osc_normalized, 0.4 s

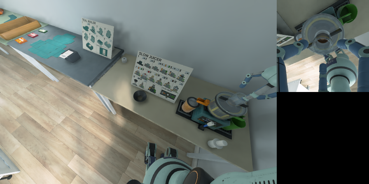R 363 -207 1112, 0 1 -100, -96 -29 0, 66, tips 0 -41 146, 36 20 146, -35 21 147. Base. Camera 42 226 1462, 52 12 -85, 23 -97 0

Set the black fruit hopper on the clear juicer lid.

[0.001, 0.022, 0.018, 0.000, -0.001, 0.007, -0.02, 0.000, -0.034, 0.000, 0.029, 0.025, 0.000, -0.035, 0.015, 0.000, 0.000, 0.000, 0.000]
